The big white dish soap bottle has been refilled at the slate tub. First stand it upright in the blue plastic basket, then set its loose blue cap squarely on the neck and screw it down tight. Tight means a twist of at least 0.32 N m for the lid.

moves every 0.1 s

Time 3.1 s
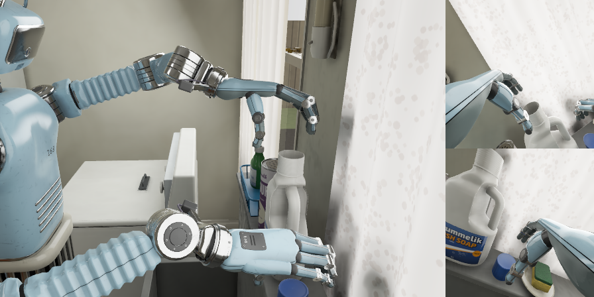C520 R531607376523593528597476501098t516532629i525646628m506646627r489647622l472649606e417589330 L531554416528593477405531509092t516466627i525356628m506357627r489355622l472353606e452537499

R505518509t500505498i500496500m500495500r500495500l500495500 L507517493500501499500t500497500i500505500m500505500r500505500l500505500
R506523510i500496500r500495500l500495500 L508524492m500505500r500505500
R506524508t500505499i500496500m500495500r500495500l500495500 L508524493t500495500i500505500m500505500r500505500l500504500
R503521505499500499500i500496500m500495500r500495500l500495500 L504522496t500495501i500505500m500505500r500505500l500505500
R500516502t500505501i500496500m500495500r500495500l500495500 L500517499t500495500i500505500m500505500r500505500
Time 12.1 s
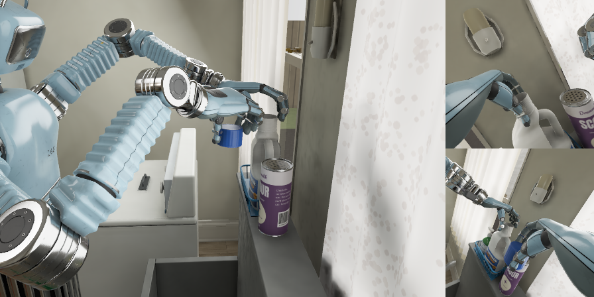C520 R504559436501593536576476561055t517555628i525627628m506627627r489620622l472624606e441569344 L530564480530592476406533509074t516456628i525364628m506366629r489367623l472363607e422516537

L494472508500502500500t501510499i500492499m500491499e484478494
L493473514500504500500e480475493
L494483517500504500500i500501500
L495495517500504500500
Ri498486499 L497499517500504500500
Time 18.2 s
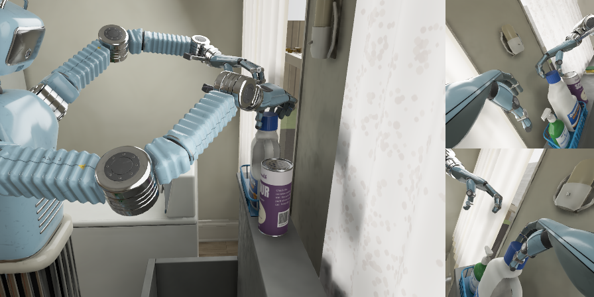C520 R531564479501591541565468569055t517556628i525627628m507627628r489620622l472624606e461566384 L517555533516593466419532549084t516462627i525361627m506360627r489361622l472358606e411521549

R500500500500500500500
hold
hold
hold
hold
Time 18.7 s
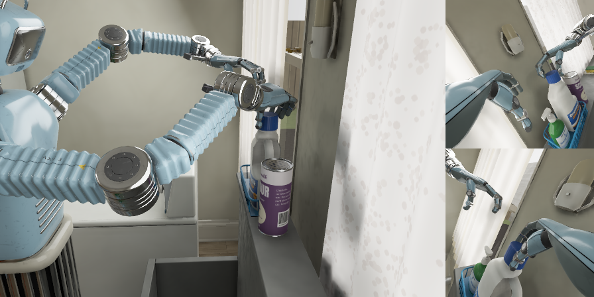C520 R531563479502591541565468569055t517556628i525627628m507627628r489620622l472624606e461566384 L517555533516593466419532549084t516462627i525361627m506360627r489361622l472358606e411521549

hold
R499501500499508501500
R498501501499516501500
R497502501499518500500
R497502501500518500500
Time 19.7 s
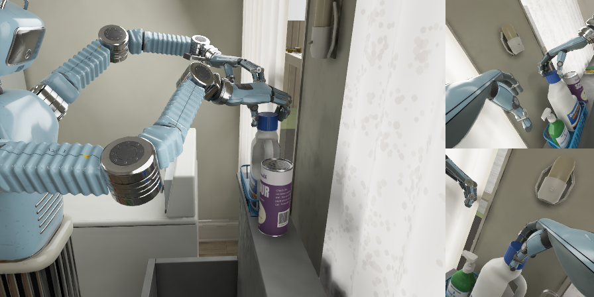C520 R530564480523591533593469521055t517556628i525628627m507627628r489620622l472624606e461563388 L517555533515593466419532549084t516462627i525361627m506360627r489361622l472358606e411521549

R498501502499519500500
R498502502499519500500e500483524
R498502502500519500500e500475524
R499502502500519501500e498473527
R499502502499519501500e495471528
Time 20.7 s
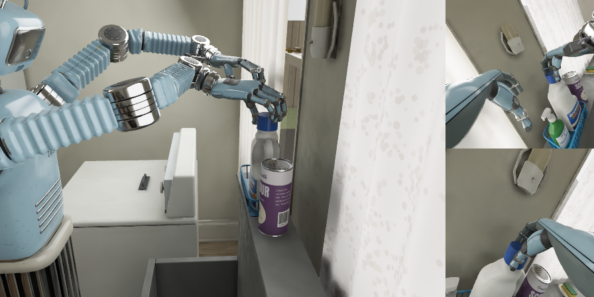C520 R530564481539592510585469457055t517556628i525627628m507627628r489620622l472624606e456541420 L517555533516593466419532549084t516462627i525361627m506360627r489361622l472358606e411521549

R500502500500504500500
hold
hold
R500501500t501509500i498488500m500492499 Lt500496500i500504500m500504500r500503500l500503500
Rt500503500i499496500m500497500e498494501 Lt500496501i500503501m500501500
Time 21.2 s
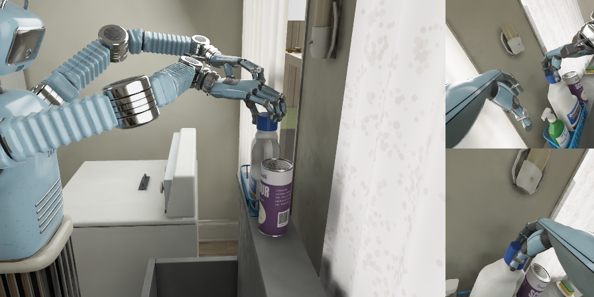C520 R530564481539591509584468456055t517556628i524628628m506627628r489620622l472624606e455540422 L517555533516593466419532549080t516459627i525363627m506362627r489362622l472359606e411521549

R500500500t500499500i500501500m500501500r500501500l500501500 Lt500497500i500503500m500503500
R499498499t500497500i500503500m500503500r500504500l500504500e498493501 Lt500495501i500503500m500502500
R498491499t500495500i500505500m500505500r500506500l500506500 Lt500501500i500499500m501500500
R497482498t500483499i500513500m500514500r500519500l501514501 Lt500501500i500499500m500501500
R493475493500497500500t500483498m500513499r500517500
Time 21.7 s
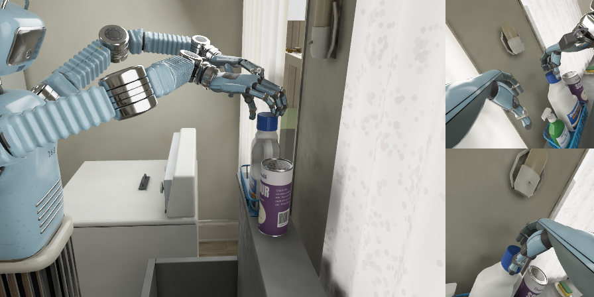C520 R529559480539592509584469456078t517544628i525638628m507638629r489634623l473635607e454535422 L517555533515593466419532549077t516458628i525364628m507364627r489363622l472361606e411521549

R490472486500493500500t500489499i500506500m500506499l501508500
R488480476500489501500i500500499l500505499
R486491468501485502500l499505499
R486497464501483502500t500501500
R486499464500482503500
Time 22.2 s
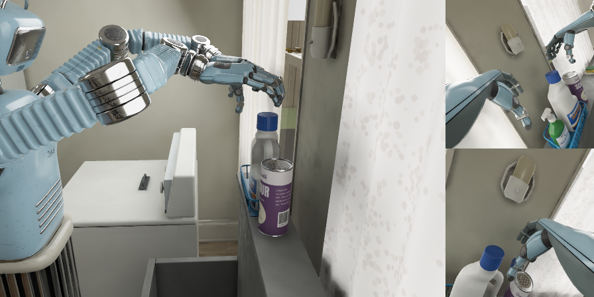C520 R522551466534592519593470479087t517537627i525640627m507641628r489641622l472644606e456529395 L517555533515593466419532549077t516458628i525364628m506364627r489363622l472361606e411521549

R486500465500482503500
R486500465500483502500
R485501464500483502500e484514440
R485501462501483503500e479518441
R484502457501483502500
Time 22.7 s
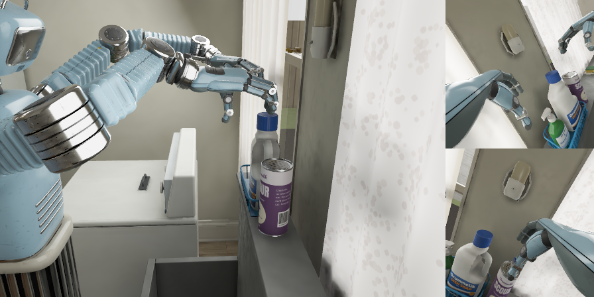C520 R514551446522593529596474511086t517538627i525641627m507641628r489641622l472644606e448535360 L517555533515593466419532549077t516458628i525364628m506364627r489363622l472361606e411521549

R483504453500484502500 L500499497
R483506451500486502500 L501498489500498500500
R484507451501488502500 L503497479500495500500
R485509450501492502500 L506495466500492500500
R486511450500496501500 L508493455500491500500
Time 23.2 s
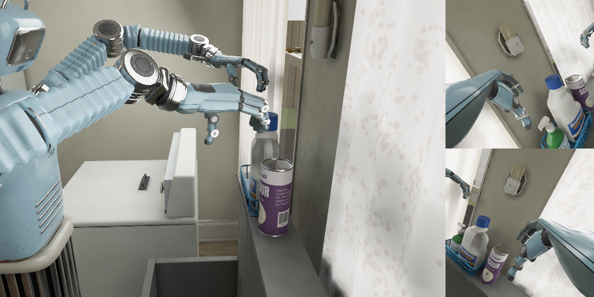C520 R505556420513593533592476531086t517538627i525641627m507641628r489641622l472644606e424540333 L520553521518593467415531542077t516458628i525364628m506364627r489363622l472361606e408517547

R487513450500499501500 L509493449501490500500
R487514451500501501500 L510494447501489500500
R488515452500503501500 L511495447500489499500
R489515455500504501500 L511497451500490499500
R493511469500504500500 L507500467500493499500
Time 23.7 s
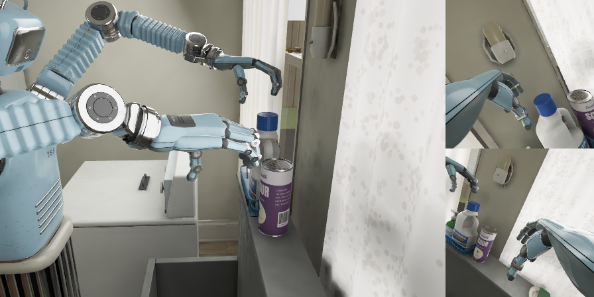C520 R498563393514593533593476528086t517538627i525641627m506641628r489641622l472644606e399539323 L526551493524593472408531525077t516458628i525364628m506364627r489363622l472361606e410505535

R496506484 L504503484500496500500
R497503493 L503504493499497500500
R498503494499501501500 L503505495499497500500
R498503492 L502503490500498499500
R497503489500501500500 L502502488500498499500
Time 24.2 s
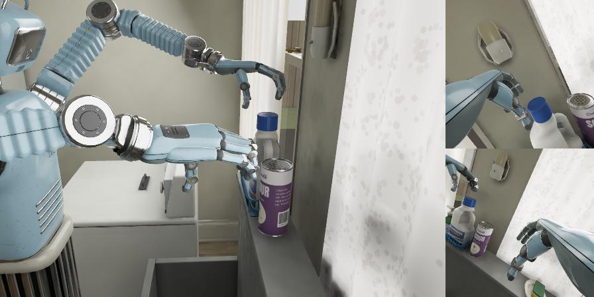C520 R497565388515593532594476526086t517538627i525641627m507641628r489641622l472644606e393537322 L528553488527593473407532519077t516458628i525364628m506364627r489363622l472361606e412502530

R497503488500501500500 L502504490501497501500
R497503491500501500500 L501505492501497501500e505498494
R498503491500501500500 L502506491500497500500e506505502
R496505487500502500500 L505517487500495501500e514517510
R496505485 L506524484500495500500e519527515
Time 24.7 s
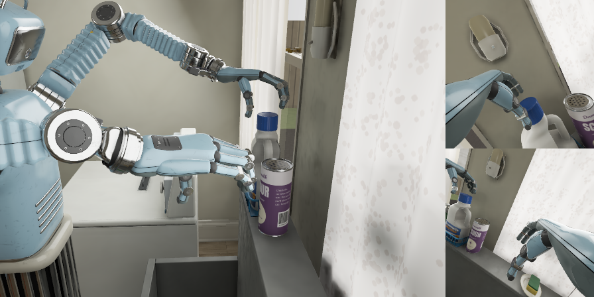C520 R495568382516593532594476523086t517538627i525641627m506641628r489641622l472644606e387535322 L530559482527593476406530512077t516458628i525364628m506364627r489363622l472361606e417505530

R498503490 L504522489500497500500e516528517
L502517496e510523514
R499500500 L500509500e505513508
R499500501 Le501504503
hold
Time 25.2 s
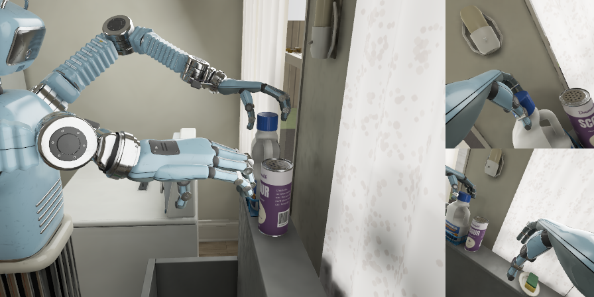C520 R495568380516593532594476523086t517538627i525641627m507641628r489641622l472644606e385535323 L531565480528593476405531510077t516458628i525364628m506364627r489363622l472361606e422514535

hold
hold
hold
R500500501
R500500501
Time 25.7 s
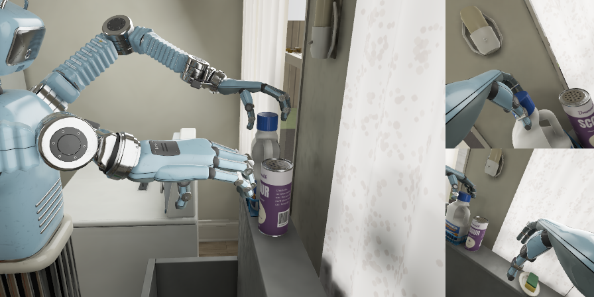C520 R495568380516593532594476523086t517538627i525641627m506641628r489641622l472644606e385535323 L531565480528593476405531510077t516458628i525364628m506364627r489363622l472361606e422514535

hold
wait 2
Lm500501500r500501500l500501500
Lt500496500i500504500m500505500r500505500l500505500
hold
Lt500496500i500504500m500505500r500505500l500505500
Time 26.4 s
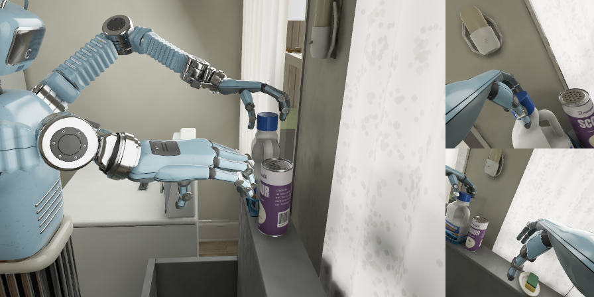C520 R495568380516593532594476523086t517538627i525641627m506641628r489641622l472644606e386535323 L531565480528593476405531511070t516455628i525368628m506369627r489368622l472365606e422514535

Lt500495500i500504500m500505500r500505500l500505500
Lt500495500i500504500m500505500r500505500l500505500
Lt500495500i500504500m500505500r500505500l500505500
Lt500501500i500505500m500505500r500505500l500505500
Li500505500m501500500r500505500l500505500
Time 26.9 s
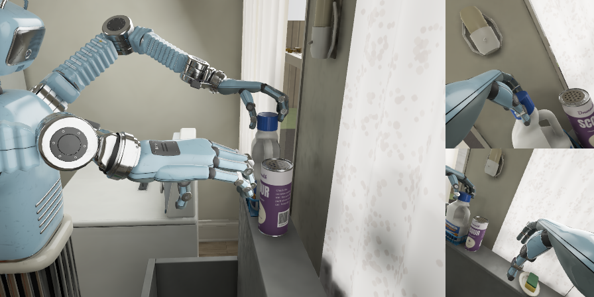C520 R495568380516593532594476523086t517538627i525641627m506641628r489641622l472644606e385535323 L531565480528593476405531511061t517451628i525374628m506374628r489376622l472374606e422514535

Li500505500m500499500r500505500l500505500
Lt500495501i500501500m500501500r500502500l500501500
Lt500487501i500504500m500504500
Lt500481500i499509500m500507499
L500500501500504500500i499511499
L500501501500511500500t500486499m500508499l500501500
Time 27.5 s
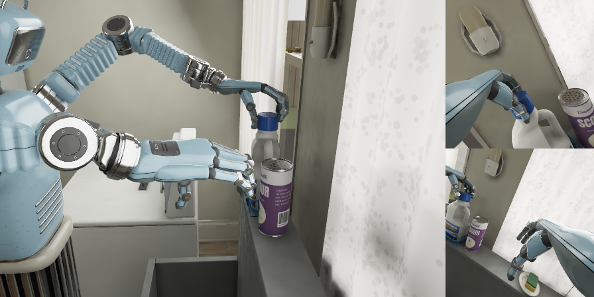C520 R495568380516593532594476523086t517538627i525641627m506641628r489641622l472644606e385535323 L531565480527593475406531513055t516445629i525375628m506374628r489379622l472376606e422514535

L500501501500516500500i499512499r500501500
L501501501500517500500
L502500501500517500500
L501500501500517500500
L501500501500516500500e511506494
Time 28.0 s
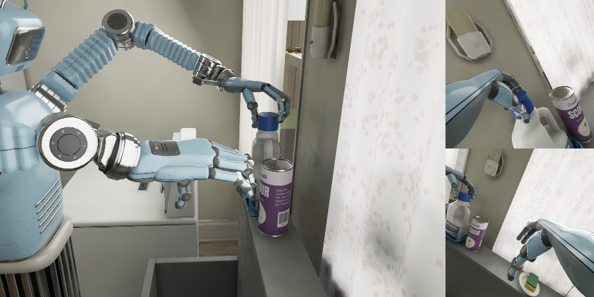C520 R495568380516593532594476523086t517538627i525641627m506641628r489641622l472644606e385535323 L531565480518593468415531542054t516445629i525375628m506374628r489379622l472376606e424510529

L501500501500516500500
L500500501500517500500e516515498
R500500500 L500500501500517500500
L501500500500517500500
L501500500500517500500
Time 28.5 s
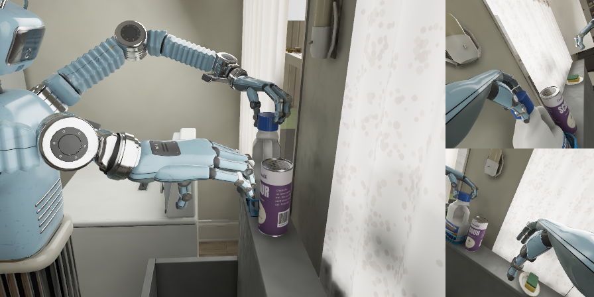C520 R495569380516593532594476523086t517538627i525641627m507641628r489641622l472644606e386535323 L531565481508593464433531567054t516445629i525375628m506374628r489379622l472377606e433519527

L500500500500516500500
L501500500500516500500
L500500500500512501500
L499500499500506501500
hold
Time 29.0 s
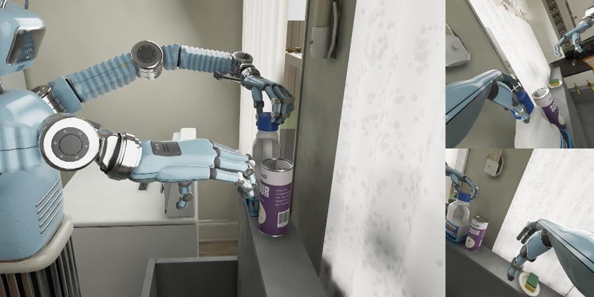C520 R496569380516593532594476523086t517538627i525641627m506641628r489641622l472644606e386535323 L531565481498593464450531581054t516445629i525375628m506374627r489379622l472377606e444532520

hold
Lt502488499
Lt501494500i500506500m500504500
Lt500501500i500499500m500499500
Lt500502500i500498500m500498500r500497500l500497500
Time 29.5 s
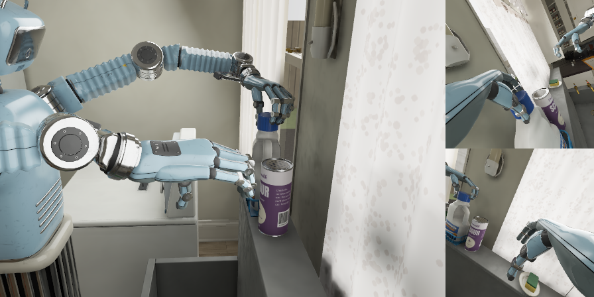C520 R496569380516593532594476523086t517538627i525641627m506641628r489641622l472644606e386535323 L531565481498593463450531581057t516446629i525373628m506372628r489379622l472376606e444532520

Lt500504500i500496500m500496500r500495500l500495500
Lt500507500i500494500m500494500r500487500l501491500
Lt500509499i500494500
Lt500505499i500497500l501494500
Ll500495500
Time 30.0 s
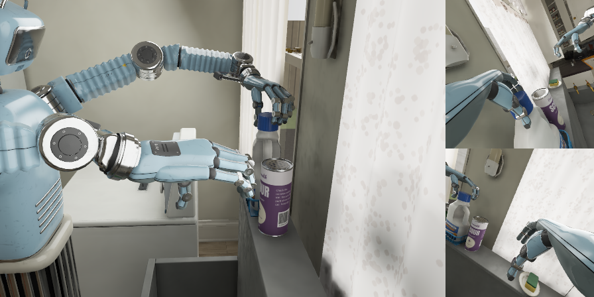C520 R495569380516593532594476523086t517538627i525641627m506641628r489641622l472644606e386535323 L531566481498593464450531581072t516455628i525367628m506366628r489366622l473366606e444532520

L500499501500494499500m500501500
L499499500500485499500
L497499500500480500500
L496499500500476500500
L497499500500472500500
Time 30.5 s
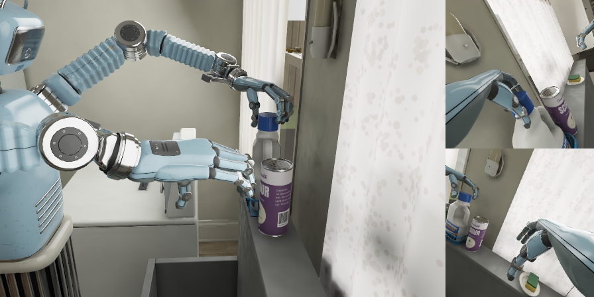C520 R495569380516593532594476523086t517538627i525641627m506641628r489641622l472644606e386535323 L531565480511593465426531560072t516455628i525367628m506367628r489366622l473363606e432518528

L498499499500471500500
L498500498500470500500
L498500498500470500500
L498500499501472500500
L499500501501481500500
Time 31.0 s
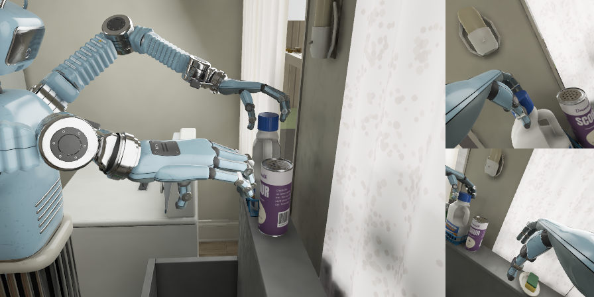C520 R495569380516593532594476523086t517538627i525641627m506641628r489641622l472644606e386535323 L530565480527593475406531512072t516455628i525367628m506367628r489366622l473363606e422514535

hold
hold
L500500500
Lt501497500i500503500m500503500r500504500l500503500
Lt501496500i500505500m500505500r500505500l500505500
Lt500495500r500505500
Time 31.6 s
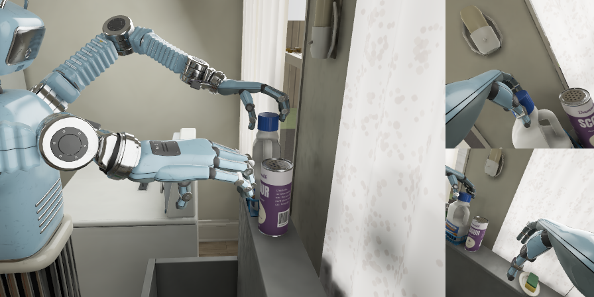C520 R495569380516593532594476523086t517538627i525641627m506641628r489641622l472644606e386535323 L531565480528593476405531510067t516453628i525369628m506370628r489369622l473366606e422514535

Lt500495500i500505500m500505500r500505500l500505500
Lt500495500i500505500m500505500r500505500l500505500
Lt500501500i500500499m500500499r500505500l500505500
Lt500496500i500502500m500501499
Lt500489500i499507500m500504499l500502500
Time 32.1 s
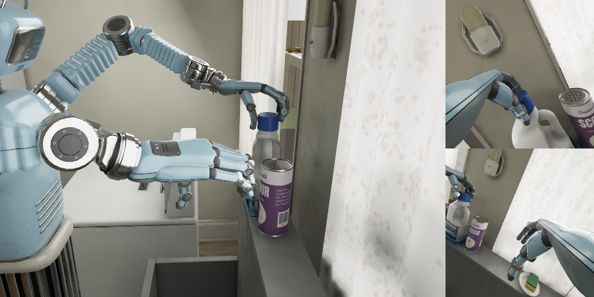C520 R496569380516593532594476523086t517538627i525641627m506641628r489641622l472644606e386535323 L531565480528593476405531510061t516450628i525372627m506372627r489376622l473373606e422514535

Lt500482500i499512500m500507500
L500500501500505500500
L500500502500513500500t501485499i499514500m500509500r500502500l500502500
L500500502500516500500
L501500501500516500500m500510499
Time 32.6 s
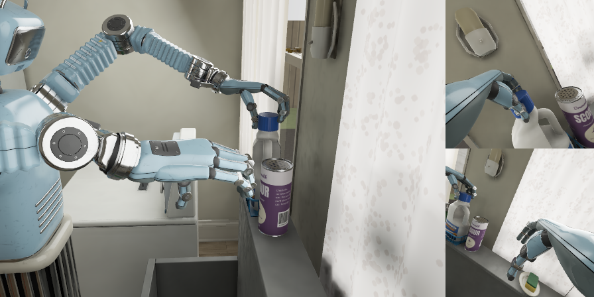C520 R495569380516593532594476523086t517538627i525641627m507641628r489641622l472644606e386535323 L531566480524593472408531525054t516443628i525373627m506372627r489378622l472376606e421513535

L501500501500516500500
L501500501500517500500
L501499501500517500500
L501499501500516500500e513511496
L501500501500516501500
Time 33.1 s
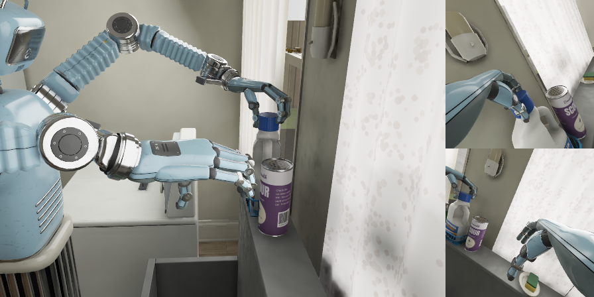C520 R496569380516593532594476523086t517538627i525641627m506641628r489641622l472644606e386535323 L531566481515593466421532552054t516444628i525373628m506373627r489379622l472376606e427513529

L500500501500517501500
L500500500500517500500
L500500500500516500500
L500500500500516500500
L500500499500516500500
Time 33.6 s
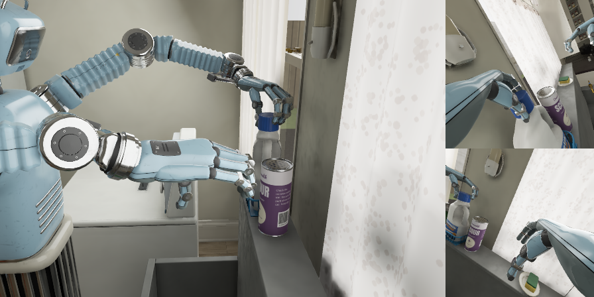C520 R496569380516593532594476523086t517538627i525641627m506641628r489641622l472644606e386535323 L531566481503593463441532575054t516444628i525373628m506372627r489379622l472376606e438525524

L500500499500511501500
hold
hold
hold
Lt501489499i499512500m500508500
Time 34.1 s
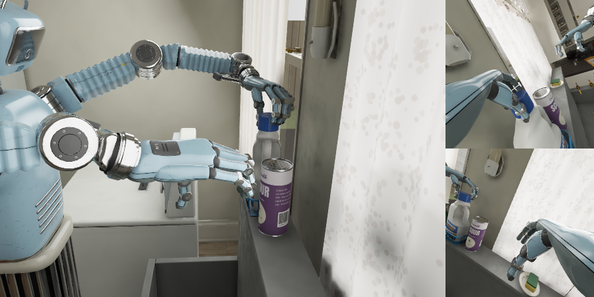C520 R495569380516593532594476523086t517538627i525641627m506641628r489641622l472644606e386535323 L531566481499593463449531580054t516444628i525373628m506372627r489379622l472376606e443531521

Lt500495500i500505500m500503500
Lt500501500i500499500m500499500r500499500l500499500
Lt500503500i500497500m500497500r500497500l500497500
Lt500504500i500496500m500496500r500495500l500495500
Lt500509500i500494500m500494500r500489500l500492500
Lt501510500i500496500r500490500
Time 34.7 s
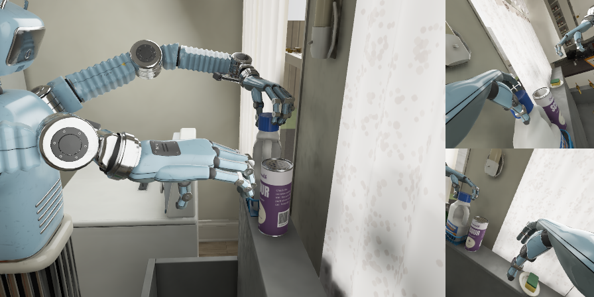C520 R495569380516593532594476523086t517538627i525641627m506641628r489641622l472644606e386535323 L531566481499593463449531580065t516449628i525368628m506367627r489373622l472370606e443531521

Lt500506499i500499500m500499500l500494500
Lt500502499l500496500
L499499500500493500500l500497500
L499499500500483500500
L497498500500477499500
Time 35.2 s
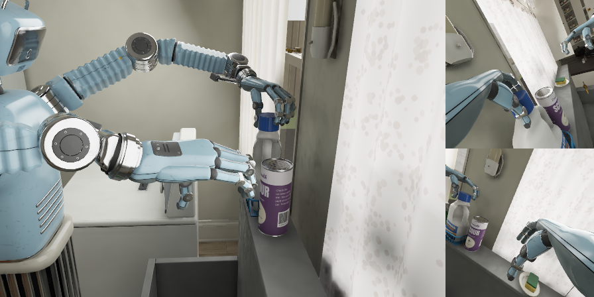C520 R496569380516593532594476523086t517538627i525641627m506641628r489641622l472644606e386535323 L532566481503593463439531573072t516455628i525367628m506366627r489366622l472364606e437524524

L496498500500474499500
L497498499500472500500
L498499499501471500500
L498500498501471500500
L498500497501471500500
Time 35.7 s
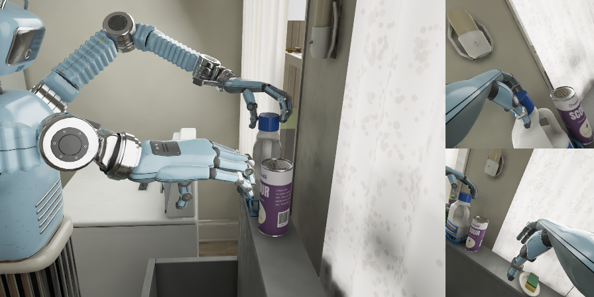C520 R495569380516593532594476523086t517538627i525641627m507641628r489641622l472644606e386535323 L531565480522593470410531532072t516455628i525367628m506366627r489366622l472363606e422512532

L498500499501475500500
L499500501500486500500
hold
hold
hold
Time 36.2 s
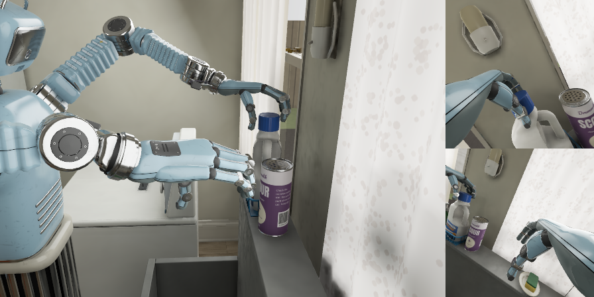C520 R496569380516593532594476523086t517538627i525641627m506641628r489641622l472644606e386535323 L531565480528593476405531510072t516455628i525367628m506366627r489366622l472363606e422515535

Lt500495500i500505500m500505500r500505500l500505500
hold
Lt500495500i500505500m500505500r500505500l500504500
Lt500495500i499500500m500505500r500505500l500504500
Lt500495500i500499500m500505500r500505500l500504500
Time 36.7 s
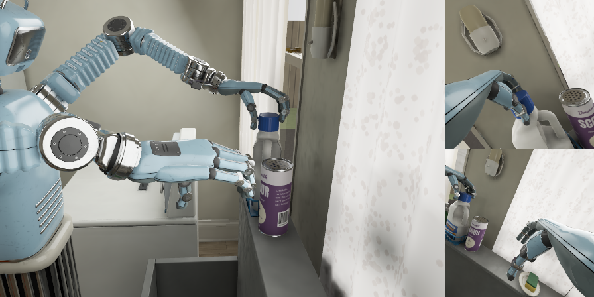C520 R496569380516593532594476523086t517538627i525641627m506641628r489641622l472644606e386535323 L531565480528593476405531510061t516449628i525371628m506372627r489372622l472369606e422515535

Li500503500m500501500l500504500
Lt500491500i500508500m500503499
Lt500485500i499512500m500506499
L499499501500503500500t501485500i499512500
L500500501500510500500t501485499i499513499m500509499r500503500l500502500
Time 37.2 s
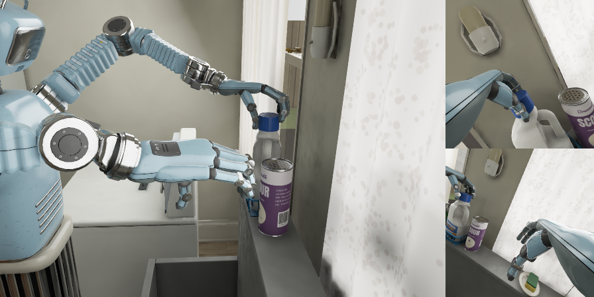C520 R495569380516593532594476523086t517538627i525641627m506641628r489641622l472644606e386535323 L531566480527593475406531514054t516443629i525372628m506372627r489376622l472373606e422515536

L501500502500516500500i499514499
L500500502500518500500
L501500502500518500500
L501499501500519500500
L501499501500519500500e513506492
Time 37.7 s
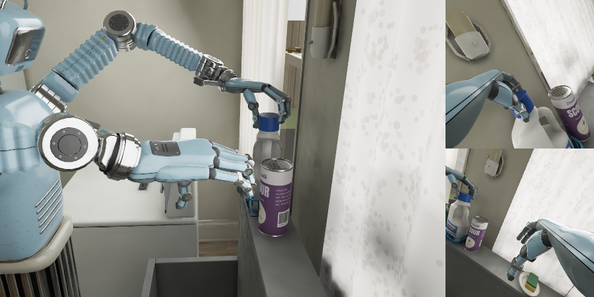C520 R495569380516593532594476523086t517538627i525641627m506641628r489641622l472644606e386535323 L531566480517593468417531546054t516443628i525373627m506372627r489378622l472375606e424511529

L501499501500518500500
L500499501500518501500
L500499501500519501500
L501499500500519500500
L501499500500519500500
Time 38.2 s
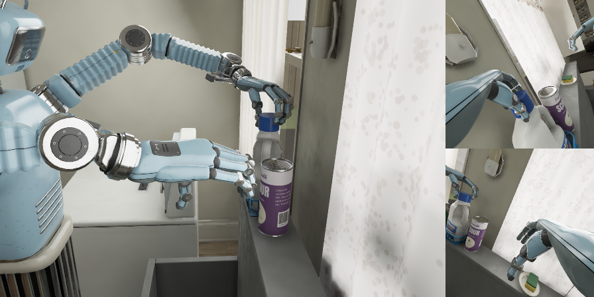C520 R496569380516593532594476523086t517538627i525641627m507641628r489641622l472644606e386535323 L531566481504593464438531572054t516443628i525373627m506372627r489378622l472375606e435521525

L500500500500516500500
L499500500500509500500
hold
hold
hold
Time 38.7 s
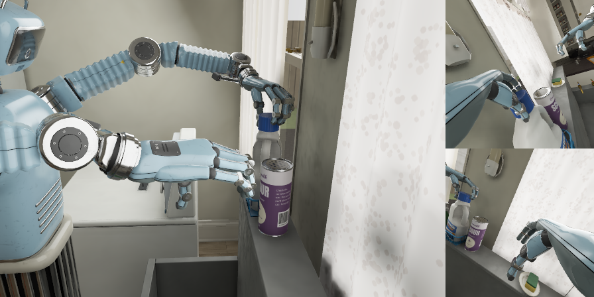C520 R495569380516593532594476523086t517538627i525641627m506641628r489641622l472644606e386535323 L531566481500593464447531579054t516443628i525373627m506372627r489378622l472375606e442529521

Lt500491499i499509500m500506500
Lt500498500i500502500m500502500
Lt500501500i500498500m500499500r500498500l500498500
Lt500503500i500497500m500497500r500496500l500496500
Lt500508500i500494500m500494500r500491500l500491500
Lt501511500i500494500m500494500r500490500l501494500
Li500497500m501497500l500494500
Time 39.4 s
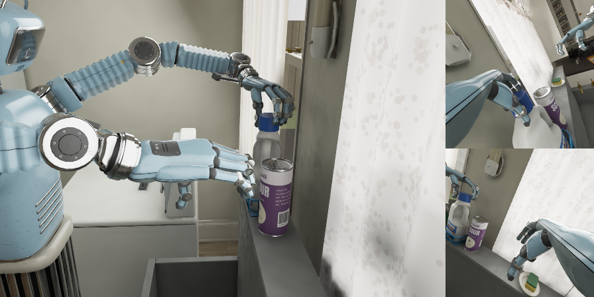C520 R495569380516593532594476523086t517538627i525641627m506641628r489641622l472644606e386535323 L531566481500593464447531579072t516453628i525365628m506365627r489368622l472367607e442529521

Lt500504500i500501500m501501500l500496500
L500499501500497500500t500501499
L499499500500487500500m500502500
L498498499500479500500
L496498499500474500500
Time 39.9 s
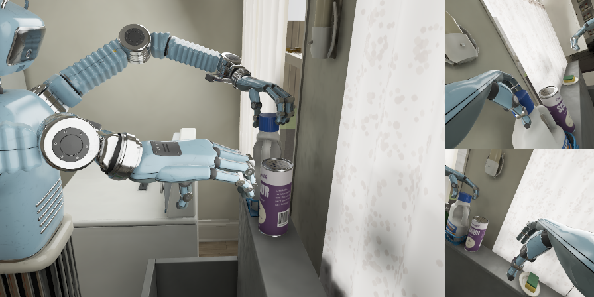C520 R496569380516593532594476523086t517538627i525641627m506641628r489641622l472644606e386535323 L531566481508593464430531565071t516455628i525367627m507367627r489367622l472363607e434520526

L496498499500472500500
L498499499500472500500
L499500498500472500500t500501500
L498501498501472500500
L498500499501474500500e497507511
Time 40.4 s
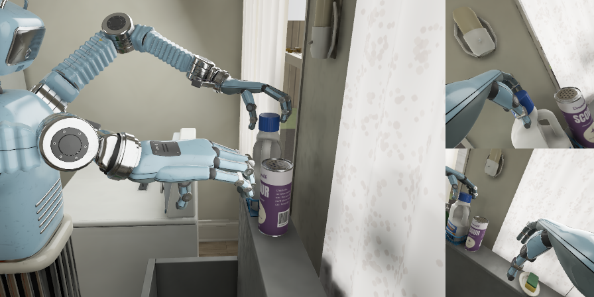C520 R495569380516593532594476523086t517538627i525641627m506641628r489641622l472644606e386535323 L531566480525593474407530519072t516455628i525367628m507367627r489367622l472363607e422512534

L499499500500483500500
hold
hold
hold
hold
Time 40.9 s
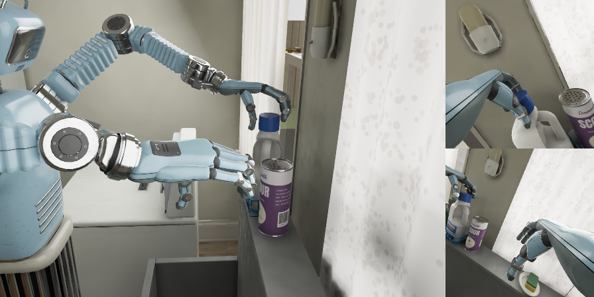C520 R496569380516593532594476523086t517538627i525641627m506641628r489641622l472644606e386535323 L531565480527593476405530510072t516455628i525367628m507367627r489367622l472363607e422513534

hold
Lt500495500i500505500m500505500r500505500l500504500
hold
Lt500495500i500505500m500505500r500505500l500504500
Lt500495500i500505500m500505500r500505500l500504499
